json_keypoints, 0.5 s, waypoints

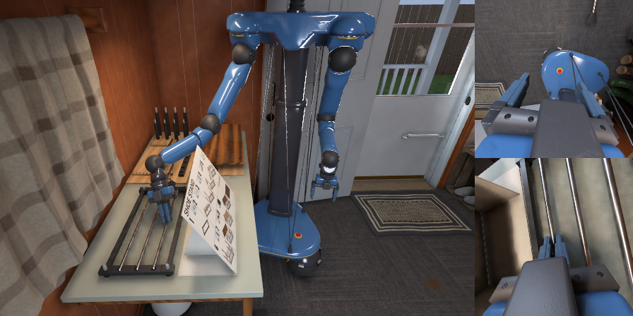R 677 -369 814, 46 38 -80, 28 -92 -27, 10. L 232 231 713, 0 0 -100, 10 -100 0, 94. Base. Camera 1357 120 1549, -83 -24 -50, -28 96 -1
{"right": {"points": [622.0, -414.7, 910.7, 672.9, -355.3, 818.4, 681.4, -383.4, 810.1]}, "left": {"points": [232.5, 230.9, 832.6, 237.7, 174.2, 712.5, 226.5, 287.7, 712.6]}, "base": [0.0, 0.0, 0.000]}

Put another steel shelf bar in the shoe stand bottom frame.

{"right": {"points": [624.6, -414.1, 908.6, 676.0, -359.7, 814.3, 681.6, -378.2, 808.8]}, "left": {"points": [232.0, 231.1, 832.6, 237.3, 174.4, 712.6, 226.1, 287.8, 712.7]}, "base": [-0.2, 0.0, 0.000]}
